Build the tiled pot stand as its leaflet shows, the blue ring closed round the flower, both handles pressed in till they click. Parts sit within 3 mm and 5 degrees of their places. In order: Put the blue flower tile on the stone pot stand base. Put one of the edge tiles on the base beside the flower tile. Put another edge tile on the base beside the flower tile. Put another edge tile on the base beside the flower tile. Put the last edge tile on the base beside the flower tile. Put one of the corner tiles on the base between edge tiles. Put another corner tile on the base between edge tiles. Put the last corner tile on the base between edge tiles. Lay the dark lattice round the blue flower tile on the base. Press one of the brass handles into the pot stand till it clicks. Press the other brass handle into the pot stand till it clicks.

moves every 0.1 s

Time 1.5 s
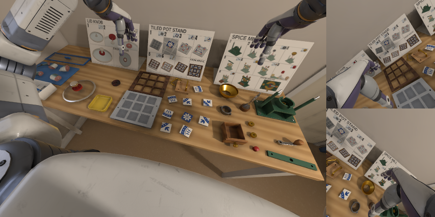C555 R584552350500600500525500597096t515488623i521606624m504606625r487607622l472604602e625547273 L463553364500600500475500403096t515512623i521394624m504394625r487393622l472396602e389546314 E515556

hold
E491500
E467501
E434502
E401503
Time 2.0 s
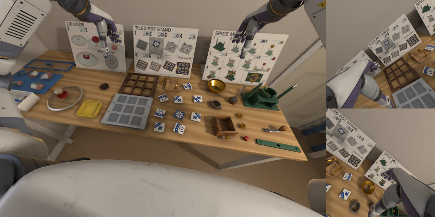C555 R564552362500600500509500600096t515488623i521606624m504606625r487607622l472604602e617547293 L442553357500600500491500400096t515512623i521394624m504394625r487393622l472396602e378545295 E506556

E377504
E368504
E375504
E397503
E431502
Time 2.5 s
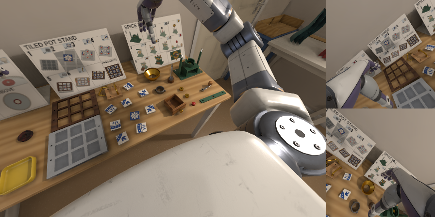C557 R475551375500600500448500586096t515488623i521606624m504606625r487607622l472604602e559547351 L380552299500600500552500414096t515512623i521394624m504394625r487393622l472396602e364545211 E470557

hold
hold
hold
hold
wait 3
R500498500 L500497500
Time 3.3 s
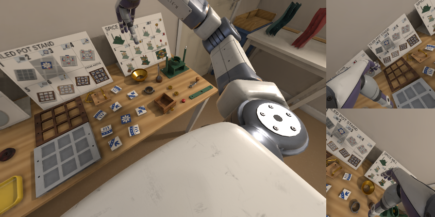C557 R464551373500600500441500581096t515488623i521606624m504606625r487607622l472604602e549546355 L375552289500600500559500419096t515512623i521394624m504394625r487393622l472396602e367545200 E465557

R500492500e500492500 L500492500e500492500
R500484500e500484500 L500484500e500484500
R500477500e499478500 L500477500e500478501
R500473499e498475500 L500473499e500476502
R500473500e499475500 L500474500e500476501
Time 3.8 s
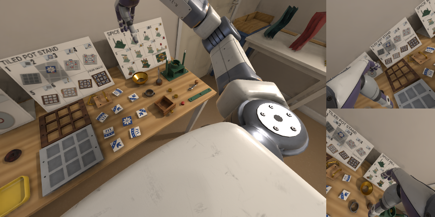C557 R463550373500600500441500581096t515488623i521606624m504606625r487607622l472604602e548546355 L375551289500600500559500419096t515512623i521394624m504394625r487393622l472396602e367545201 E465557

R500477500e500477500 L500477500e500478501
R500479500e500479500 L500479500e500478500
R500478500e501478500 L500478500e500477500
R500478500e501477500 L500478500e500477499
R501478500e501477500 L500478500e500477500
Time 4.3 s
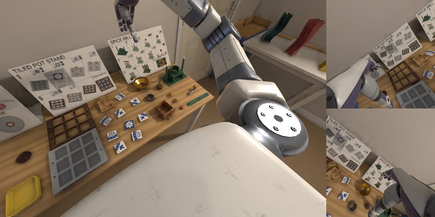C557 R463550373500600500441500581096t515488623i521606624m504606625r487607622l472604602e548546355 L375551289500600500559500419096t515512623i521394624m504394625r487393622l472396602e367545201 E465557

R501478500e500478500 L500477500e500477500
R500480500e501479500 L500480500e500478499
R499486500e502483500 L500486500e500482497
R500494500 L500494500
R500499500
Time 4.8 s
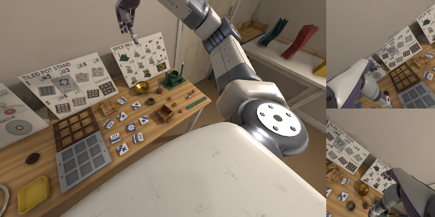C557 R463551373500600500441500581096t515488623i521606624m504606625r487607622l472604602e549546355 L375552289500600500559500419096t515512623i521394624m504394625r487393622l472396602e367545200 E465557

hold
hold
hold
hold
B500504507
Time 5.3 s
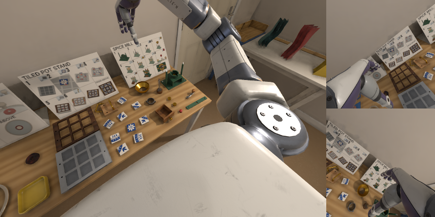C557 R463551373500600500441500581096t515488623i521606624m504606625r487607622l472604602e549546355 L375552289500600500559500419096t515512623i521394624m504394625r487393622l472396602e367545200 E465557

B500513521
B500523537
B501532551
B503539562
B504543569
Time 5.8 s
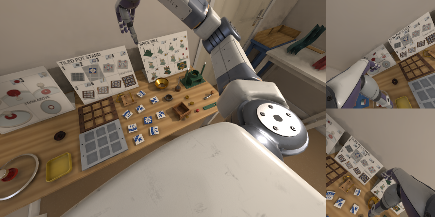C557 R463551373500600500441500581096t515488623i521606624m504606625r487607622l472604602e555546355 L375552289500600500559500419096t515512623i521394624m504394625r487393622l472396602e368545205 E465557

B506544572
B509542570
B510538564
B510533555
B510525544
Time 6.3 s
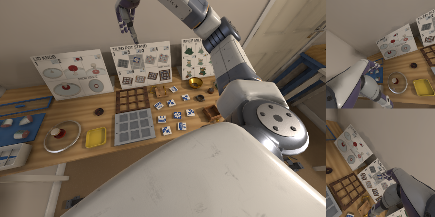C557 R464551373500600500441500581096t515488623i521606624m504606625r487607622l472604602e553546355 L375552289500600500559500419096t515512623i521394624m504394625r487393622l472396602e369545203 E465557

B507516529
B502507513
hold
hold
hold
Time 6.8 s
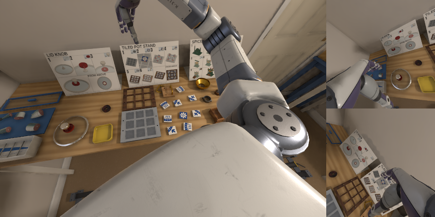C557 R463551373500600500441500581096t515488623i521606624m504606625r487607622l472604602e548546355 L375552289500600500559500419096t515512623i521394624m504394625r487393622l472396602e366545200 E465557

hold
hold
hold
hold
hold
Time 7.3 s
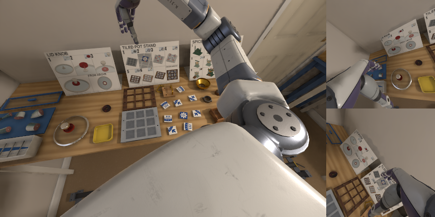C557 R463551373500600500441500581096t515488623i521606624m504606625r487607622l472604602e549546355 L375552289500600500559500419096t515512623i521394624m504394625r487393622l472396602e367545200 E465557

hold
hold
hold
Ri501500500r500494501l500499500
Ri502500500m501500500r500467498l502482507
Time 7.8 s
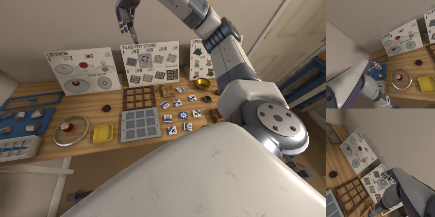C557 R464551373500600500441500581096t515488623i522605624m504606625r488603622l472603603e549546355 L375552289500600500559500419096t515512623i521394624m504394625r487393622l472396602e367545200 E465557

Rm502500500r502438474l505451500
Ri502500500r502444453l507437475
Rr503468451l505454452
Rr502492471l503482460
R500500499r500499490l500500480
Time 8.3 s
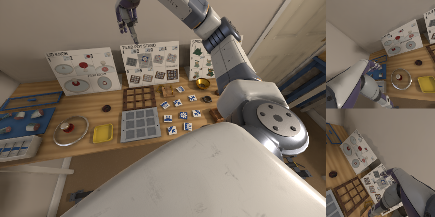C557 R464551373500600500441500581096t515488623i524605624m506606625r490540571l478538564e549546355 L375552289500600500559500419096t515512623i521394624m504394625r487393622l472396602e367545200 E465557

Rl501500496
Rr500501496l501501497e498505501
Rr500500498e492510500
Rr500500498l500501498e488516501 Le500499500
Rr500500499e485520500
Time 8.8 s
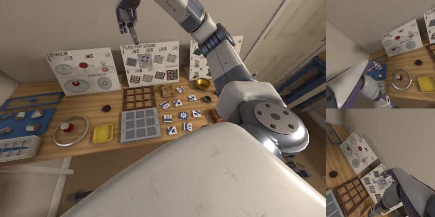C557 R464551373500600500441500581096t515488623i524605624m506606625r490540567l479539560e546550355 L375552289500600500559500419096t515512623i521394624m504394625r487393622l472396602e367545200 E465557

Rt500502501i500497501m500498500e485518500
R507509497500497500500t500512501i500485501m500488500
R518521492500494500500t500511501
R528530488500491500500t500514501i500489500m500488500
R533536486500490500500t500506500i500502499m500498500
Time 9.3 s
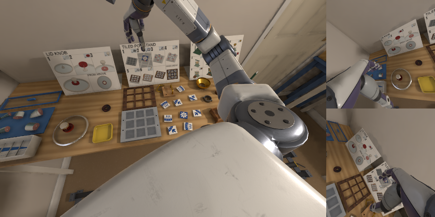C557 R470558370500600500435500576078t515500624i524590626m506594625r490540567l479539560e553559354 L375551289500600500559500419096t515512623i521394624m504394625r487393622l472396602e367544200 E465557

R534539485500489500500t500514501i499495501m500493500r500500498l500500499
R533539485500488500500t500505500i500496500r500500499l501500500
R533540484499488500500l501500500
R533539484499489500500t500497500i500502500m500499500l500500501
R534538485500489500500t500514499i500495500m500492499r500500499l500500499
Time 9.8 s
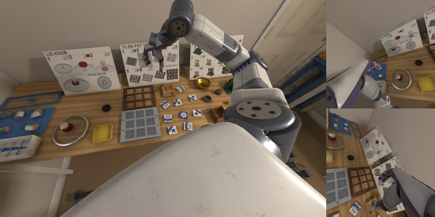C557 R488579362500600500421500561065t515508625i524587626m506588625r490540566l479539559e582567343 L375551289500600500559500419096t515512623i521394624m504394625r487393622l472396602e367544200 E465557

R534538485500488500500t500501500i500499500m500498500r500500501l499500500
R534539485499488500500t500511499i500493499m500494499r500500498l500500498
R533539485499489500500t500492500i500502500m500503501r500500501l500500501 L500500499
R533539485500489500500i500502500e537444464
R533539484500488500500e526442469
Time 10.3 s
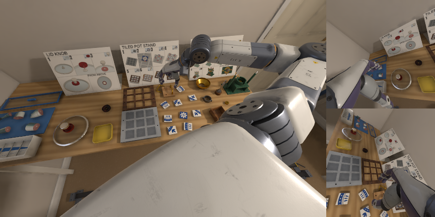C557 R507602353500600500409500541061t515509625i524586626m506586626r490540566l478539560e608551325 L375552289500600500559500419096t515512623i521394624m504394625r487393622l472396602e367545200 E465557

R528530489500492501500e512446479
R518518495500496501500e499451491
R508509498500497500500e487449502
R506508497e474439507
R505508496499498500500e460432511
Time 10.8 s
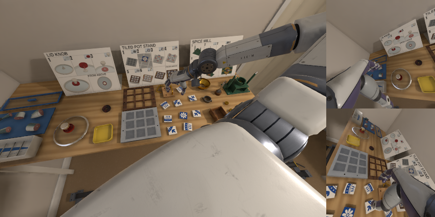C557 R515610351500600501406500534063t515508625i524586626m506586626r490540566l478539560e606522321 L375552288500600500559500419096t515512623i521394624m504394625r487393622l472396602e367545199 E465557

R504509496500497500500e451437513
R505509497500497500500e451452512
R505508496499497500500e459467510
R506508497e476484507
R507509496499498501500e493498504
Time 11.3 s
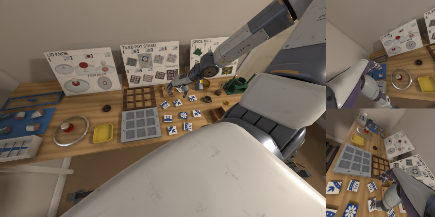C557 R518615349500600500404500529063t515508625i524586626m506586626r490540566l478539560e585499326 L375552288500600500559500419096t515512623i521394624m504394625r487393622l472396602e367545199 E465557

R515518494500495501500e508512504
R524531489500492500500e518525506
R527542488500491500500e524537508
R525547489500492500500e525544508
R520549491500493500500e524549506
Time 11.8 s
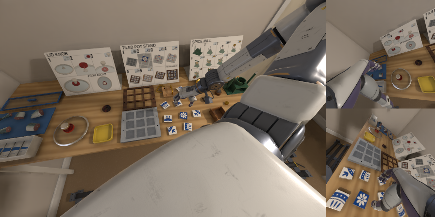C557 R529634343500600500401500516063t515508625i524586626m506586626r490540566l478539560e593514329 L375552288500600500559500419096t515512623i521394624m504394625r487393622l472396602e367545199 E465557

R516550493500494499500e521552505
R510545495e515547504
R505536498
R502522499
hold
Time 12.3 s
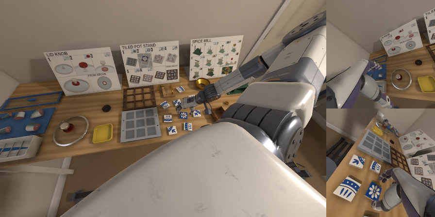C557 R534652342500600499401500512063t515508625i524586626m506586626r490540566l478539560e600535331 L375552288500600500559500419096t515512623i521394624m504394625r487393622l472396602e367544200 E465557

hold
R499500500
R500500500500499500500
hold
hold
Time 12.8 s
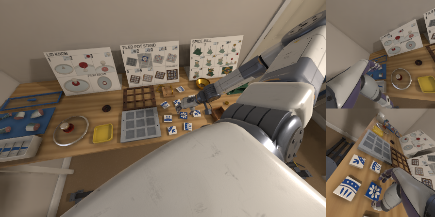C557 R534652342500600500401500511063t515508625i524586626m506586626r490540566l478539560e600535332 L375552288500600500559500419096t515512623i521394624m504394625r487393622l472396602e367545200 E465557

hold
L500500500
hold
hold
R499500501
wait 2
R500508500
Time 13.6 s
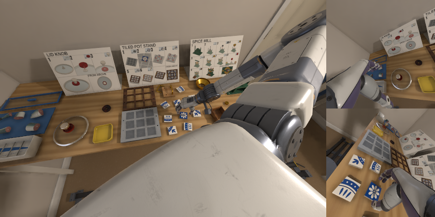C557 R533652342500600500401500511063t515508625i524586626m506586626r490540566l478539560e600535332 L375552289500600500559500419096t515512623i521394624m504394625r487393622l472396602e367545200 E465557

R500515500
R500517499500500501500
R500514500
R500511500
R500509500
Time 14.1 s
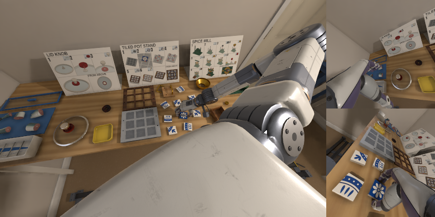C557 R533660342500600500401500511063t515508625i524586626m506586626r490540566l478539560e601543332 L375552289500600500559500419096t515512623i521394624m504394625r487393622l472396602e367545200 E465557

hold
hold
R501501500m500501500
hold
Rt500505500i500495500m500494500
Rt500511500i500489500m500488500
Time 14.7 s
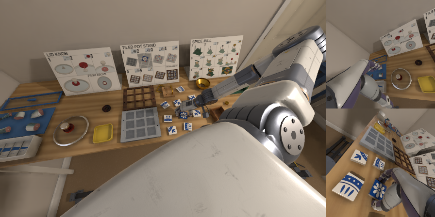C557 R533660342499600500401499511060t515509625i524584626m506584625r490540566l478539560e601544332 L375552289500600500559500419096t515512623i521394624m504394625r487393622l472396602e367545200 E465557

Ri500489500
Rt500511500i500488500m500488500
Rt500499500i500499500m500499500
Rt500503499i500499499m500498499r500500499l501500499
Rt500509499i499497499m500497499r500500497l501500497
Rt501513499i499495499m500496499
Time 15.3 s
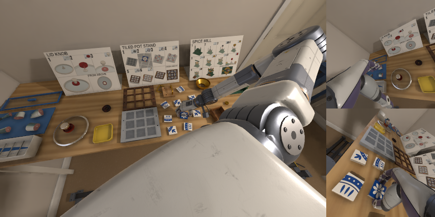C557 R533660342500600500401500511049t515512624i524576625m506576625r490540565l479539558e601544332 L375552289500600500559500419096t515512623i521394624m504394625r487393622l472396602e367545200 E465557

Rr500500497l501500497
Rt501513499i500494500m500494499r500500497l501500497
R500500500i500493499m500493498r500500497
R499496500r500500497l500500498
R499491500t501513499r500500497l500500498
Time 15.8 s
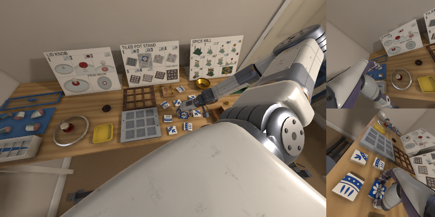C557 R533659342500600500401500511048t515513625i524575625m506575625r490540560l479539554e601543332 L375552289500600500559500419096t515512623i521394624m504394625r487393622l472396602e367544200 E465557

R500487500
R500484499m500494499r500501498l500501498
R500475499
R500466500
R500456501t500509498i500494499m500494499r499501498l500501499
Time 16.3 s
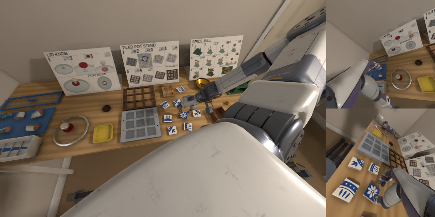C557 R533646342499600500401499511029t516525624i523569624m506569624r491540558l479540552e600531331 L375552289500600500559500419096t515512623i521394624m504394625r487393622l472396602e367545200 E465557

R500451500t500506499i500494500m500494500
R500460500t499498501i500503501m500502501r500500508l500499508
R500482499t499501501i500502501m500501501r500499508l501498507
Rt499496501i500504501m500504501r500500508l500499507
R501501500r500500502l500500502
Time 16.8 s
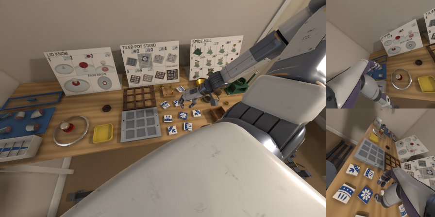C557 R533633342500600500401500511028t515526624i523569625m506569625r490540565l479539559e595514328 L375552289500600500559500419096t515512623i521394624m504394625r487393622l472396602e367545200 E465557

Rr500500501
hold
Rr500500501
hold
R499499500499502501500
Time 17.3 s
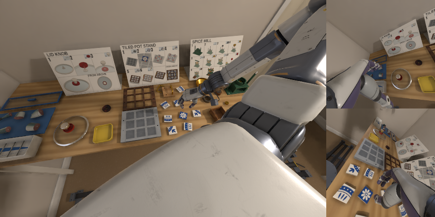C557 R533633342499600500401499511030t515524624i523569625m506569625r490540566l479539559e595514329 L375552289500600500559500419096t515512623i521394624m504394625r487393622l472396602e367545200 E465557

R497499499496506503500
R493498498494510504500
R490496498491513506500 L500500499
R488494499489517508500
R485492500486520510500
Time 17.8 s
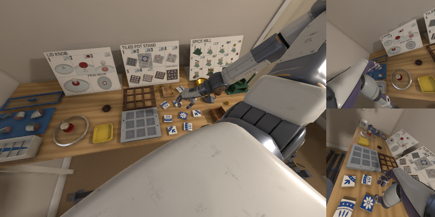C557 R528631340487598486406493535030t515524624i523569625m506569625r490540566l479539559e597516327 L375552288500600500559500419096t515512623i521394624m504394625r487393622l472396602e367545200 E465557

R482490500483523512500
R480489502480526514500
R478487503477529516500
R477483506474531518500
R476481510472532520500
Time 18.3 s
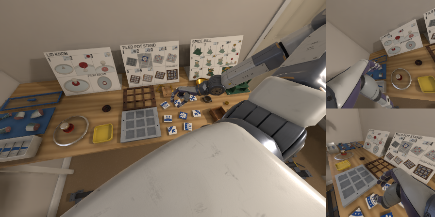C557 R515623341448577464439496579030t515524624i523569625m506569625r490540566l479539559e603523325 L375552288500600500559500419096t515512623i521394624m504394625r487393622l472396602e367545200 E465557

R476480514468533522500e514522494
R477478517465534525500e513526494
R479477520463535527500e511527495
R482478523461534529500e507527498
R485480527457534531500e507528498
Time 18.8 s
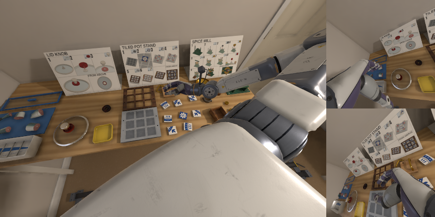C557 R502609352404517479487542590030t515524624i523569625m506569625r490540566l479539559e608536323 L375552288500600500559500419096t515512623i521394624m504394625r487393622l472396602e367544200 E465557

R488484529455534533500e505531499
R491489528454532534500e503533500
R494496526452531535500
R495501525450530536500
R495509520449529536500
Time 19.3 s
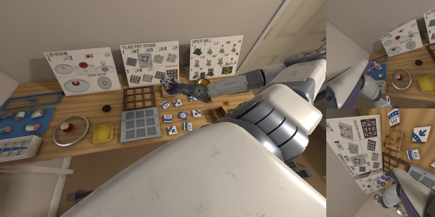C557 R498604369417467546480593531030t515524624i523569625m506569625r490540566l479539559e609553323 L375552288500600500559500419096t515512623i521394624m504394625r487393622l472396602e367545200 E465557

R493514516450528535500e491532506
R491518511452527533500e488530508
R488520508454526530500e486529509
R486522504456525527500e483528510
R484522501459523524500e481526510
